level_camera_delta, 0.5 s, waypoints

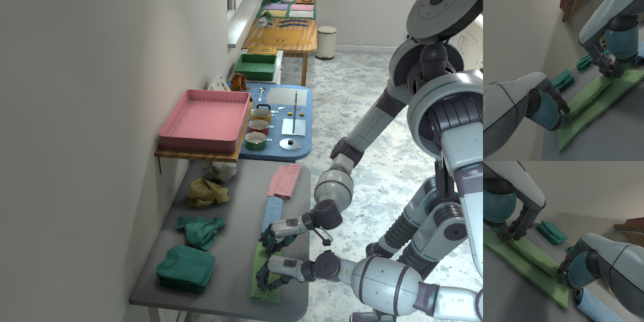R 94 1111 1080, -42 90 7, -91 -42 -5, 0, tips 21 46 154, 30 65 156, 6 64 154. L 74 1115 920, -42 91 5, 86 42 -30, 0, tips 22 -44 154, 30 -65 155, 5 -64 154. Base. Camera 1892, -1 56 83, 100 1 0

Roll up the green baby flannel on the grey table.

R500500500500500500519t501492499i500512499m500513501 L500500500500500500519t500505499i500486499m500486500
